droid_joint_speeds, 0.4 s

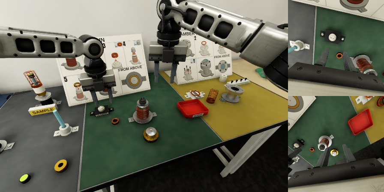R joints 100 8 -80 61 -87 105 -126, 521 -33 179, -1 0 -100, 0 -100 0, 43. L joints 113 36 -119 88 110 -77 68, 496 196 83, 0 0 -100, 38 -92 0, 44. Torso joints 347. Base. Head 5 37. Camera 127 7 395, 80 6 -60, 8 -100 0

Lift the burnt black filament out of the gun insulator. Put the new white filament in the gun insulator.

[-0.07, -0.35, -0.05, -0.11, -0.03, -0.12, 0.22, 0.61, -0.15, 0.03, -0.04, -0.27, -0.04, 0.05, -0.27, 0.60, 0.001, 0.000, 0.000, 0.000, 0.00, 0.00]
